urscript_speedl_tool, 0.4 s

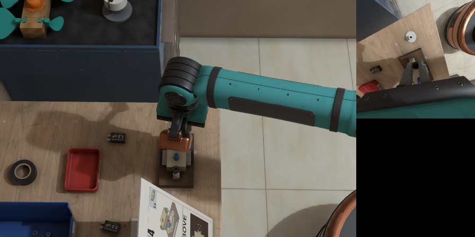R -12 1283 637, 0 100 0, 98 0 -21, 16. Camera 1363, -2 89 46, 100 2 0

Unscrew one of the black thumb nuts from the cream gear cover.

speedl(in_tool([0.015, 0.023, 0.059, -0.01, 0.02, 0.58]), a=5)
rq_move(230)
